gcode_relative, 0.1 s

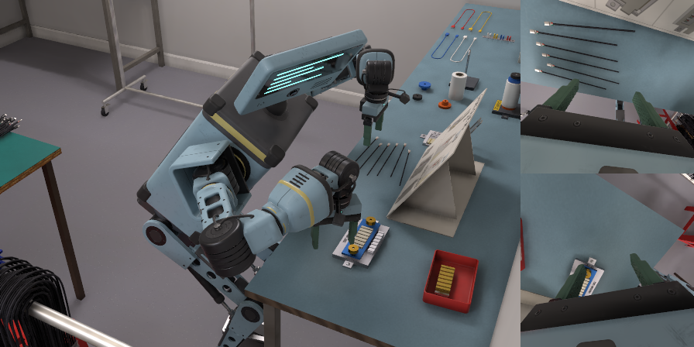R 414 -284 132, -1 0 -100, -85 -53 1, 80. L 394 250 134, 1 0 -100, -12 -99 0, 97. Base. Camera 673 -1390 1091, -31 77 -56, 93 36 -2

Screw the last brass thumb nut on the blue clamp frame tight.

M2
